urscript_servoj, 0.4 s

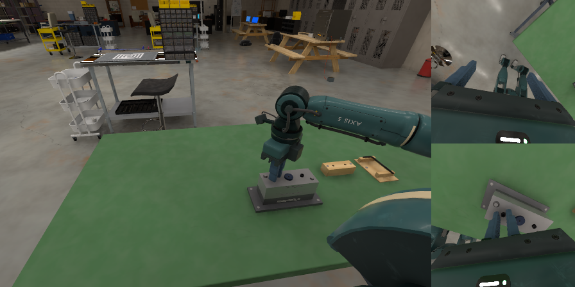R joints 59 83 -57 115 -92 93 -164, 370 -396 976, 0 1 -100, 25 -97 -1, 15. L joints 130 59 -98 104 -62 110 -120, 386 285 1198, -1 0 -100, 20 -98 0, 110. Torso joints 409. Base. Head -31 34. Camera 105 -46 1355, 71 -43 -56, -52 -86 0
servoj([1.0345, 1.4496, -0.9972, 2.0066, -1.6029, 1.6255, -2.8544]) # right
rq_move(221) # right
servoj([2.2617, 1.0217, -1.7089, 1.8105, -1.0908, 1.9224, -2.0873]) # left
rq_move(0) # left
set_torso([0.409])
set_base([0.000, 0.000, 0.0000])
set_head([-0.5427, 0.5963])

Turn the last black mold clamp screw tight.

servoj([1.0332, 1.4485, -0.9952, 2.0039, -1.6013, 1.6272, -2.7736]) # right
rq_move(255) # right
